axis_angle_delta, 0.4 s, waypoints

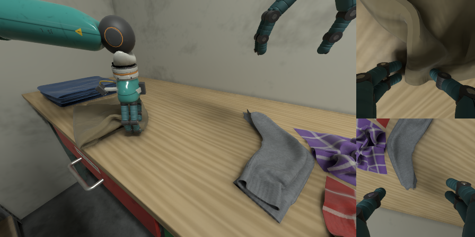R 559 33 1060, 16 7 -98, -43 91 0, 99, tips 0 -59 145, 12 58 147, -12 57 147. L 392 359 844, 7 6 -100, 79 61 9, 45, tips 0 32 146, 12 -31 146, -12 -30 146. Base. Head 35 30. Camera 182 52 1061, 71 50 -50, 57 -82 0

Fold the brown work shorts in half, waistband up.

right gripper: 9.9; thumb: 0.0 0.0 0.0; index: 0.0 0.0 0.0; middle: 0.0 0.0 0.0
left position: 0.0 0.1 -0.4; gripper: 4.6; thumb: 0.0 0.0 -0.1; index: 0.0 0.0 0.0; middle: 0.0 0.0 0.0
